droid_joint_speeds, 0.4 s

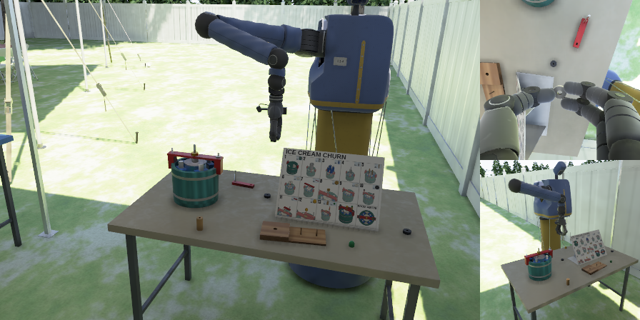R joints 108 54 -118 127 -73 0 -24, 591 -302 275, 0 0 -100, -100 -8 0, 10, tips 0 -19 159, 15 15 159, -15 12 160. Torso joints 782. Base. Camera 2317 -8 822, -91 -24 -35, -26 97 1

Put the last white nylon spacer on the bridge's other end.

[0.13, 0.29, -0.10, -0.27, -0.08, 0.10, -0.54, 1.00, 0.000, 0.000, 0.000, 0.000, 0.000, 0.000, 0.000, 0.000, 0.000, 0.001, 0.000, 0.000, 0.000]
